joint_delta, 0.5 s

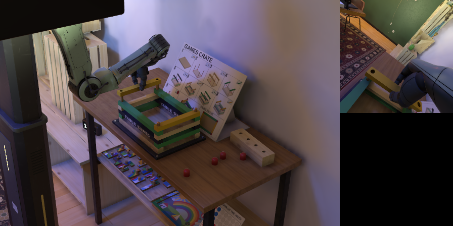R joints 1 5 105 39 -104 -78, 485 118 164, 1 1 -100, 3 100 1, 8, tips 20 38 148, 21 77 150, 8 54 76, -13 52 68. Torso joints 825. Base. Camera -665 -1613 1289, 52 68 -52, 80 -60 0

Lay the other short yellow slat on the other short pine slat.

R500496482497516486492t502522493i504479493m500500500r500500500
